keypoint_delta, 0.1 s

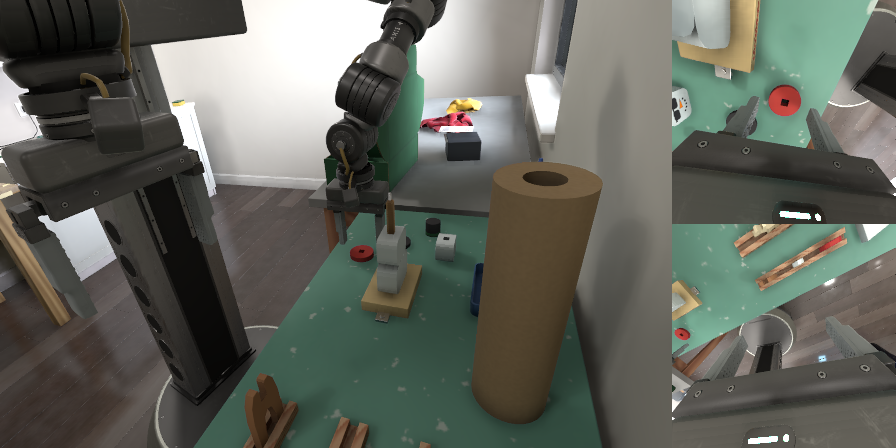R -186 170 276, 0 100 0, -58 0 -82, 110. L 11 384 634, 0 100 1, -93 0 37, 67. Base. Camera 422, -5 48 88, 99 10 0

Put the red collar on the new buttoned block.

R500500500 L498515500501501499501500499 B500500500
